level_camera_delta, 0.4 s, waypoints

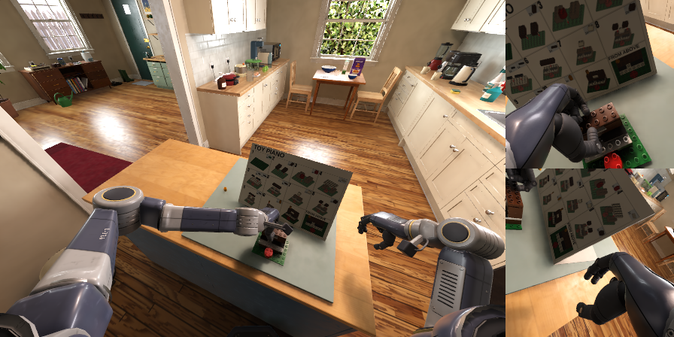R 388 540 268, -1 100 0, -31 0 95, 40, tips 15 19 124, 24 74 125, 6 75 125, -10 40 66, -22 39 60. L 83 601 326, 21 97 -9, -38 0 -92, 13, tips 17 -26 106, 18 -64 108, 6 -43 74, -10 -40 66, -21 -39 60. Base. Camera 1554, 0 66 75, 100 0 0

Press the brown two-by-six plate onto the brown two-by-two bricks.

R500500500500500500501t500500500i500501500m500500500r500500500l500500500 L500505500500499500489t500496500i500503500m500500500r500500500l500500499 B500500500
